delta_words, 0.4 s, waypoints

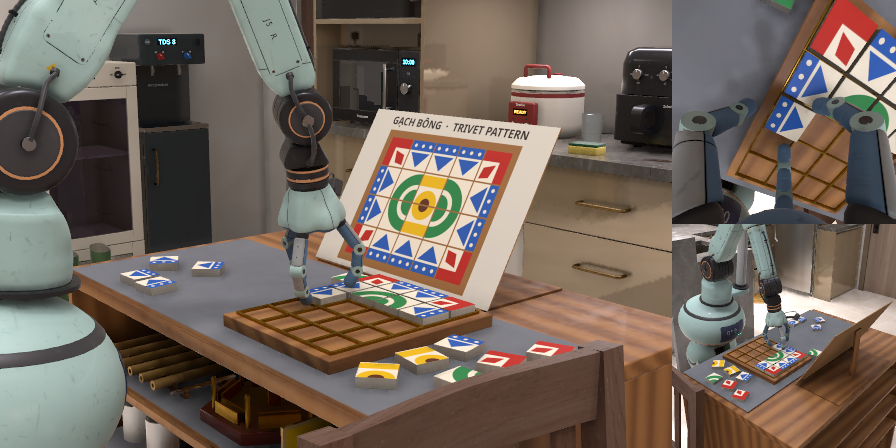R -26 364 1277, 8 99 15, 62 7 -78, 72, tips 0 -44 147, 39 22 147, -38 22 147. Base. Camera 418, 0 21 98, 100 0 0

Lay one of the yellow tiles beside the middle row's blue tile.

R right 9 up 21 near 33 cw 5 tipleft 1 open 1t500500500i500500500m500500500
